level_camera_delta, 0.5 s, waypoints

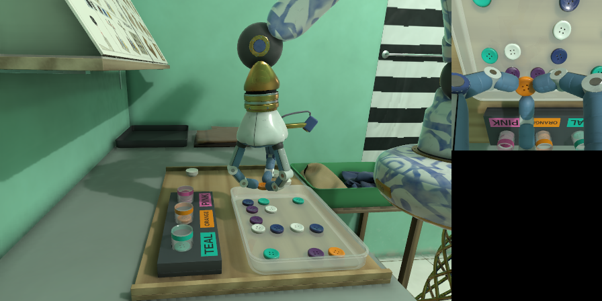R 76 216 489, 8 100 1, -41 5 -91, 19, tips 0 -19 133, 14 8 132, -15 9 132. Base. Camera 1092, 1 28 96, 100 -2 0

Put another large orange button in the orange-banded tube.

R387496462499500507485t500503498i497499498m504497498 B500500500
